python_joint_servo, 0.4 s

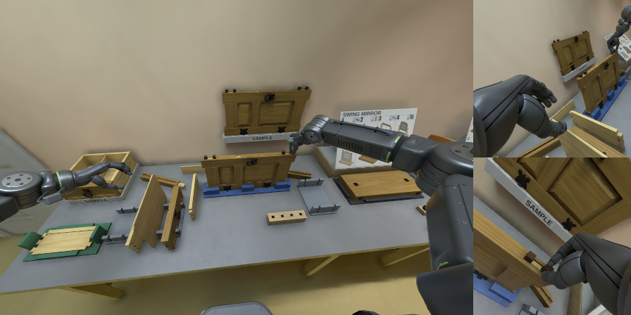R joints 92 51 -104 83 66 -48 45, 642 -299 254, 0 -1 -100, 100 -3 0, 1, tips 13 29 104, 13 48 105, 5 38 53, -8 36 47, -18 35 43. L joints 58 86 -73 100 152 -33 -52, 497 331 303, 15 -55 -82, -83 38 -40, 35, tips 13 -16 104, 17 -63 105, 3 -64 105, -10 -64 102, -23 -66 92. Torso joints 786. Base. Head -5 43. Camera 136 -7 712, 73 -7 -68, -9 -100 0
right.servo_j([1.602, 0.892, -1.823, 1.446, 1.158, -0.840, 0.793])
right.gripper.move(0.001)
right.move_thumb(0.013, 0.029, 0.104)
right.move_index(0.013, 0.048, 0.105)
right.move_middle(0.005, 0.038, 0.053)
right.move_ring(-0.008, 0.036, 0.047)
right.move_little(-0.018, 0.035, 0.043)
left.servo_j([1.019, 1.509, -1.277, 1.754, 2.652, -0.570, -0.905])
left.gripper.move(0.035)
left.move_thumb(0.013, -0.016, 0.104)
left.move_index(0.017, -0.063, 0.105)
left.move_middle(0.003, -0.064, 0.105)
left.move_ring(-0.010, -0.064, 0.102)
left.move_little(-0.023, -0.066, 0.092)
torso.move(0.786)
base.move(0.000, 0.000, 0.000)
head.move(-0.091, 0.751)

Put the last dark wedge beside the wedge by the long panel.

right.servo_j([1.601, 0.890, -1.824, 1.443, 1.159, -0.841, 0.792])
right.gripper.move(0.003)
right.move_thumb(0.013, 0.028, 0.104)
right.move_index(0.013, 0.049, 0.106)
right.move_ring(-0.008, 0.036, 0.046)
left.servo_j([1.019, 1.507, -1.277, 1.753, 2.650, -0.570, -0.903])
left.move_thumb(0.013, -0.015, 0.104)
left.move_middle(0.004, -0.064, 0.105)
left.move_ring(-0.010, -0.063, 0.102)
left.move_little(-0.023, -0.065, 0.092)
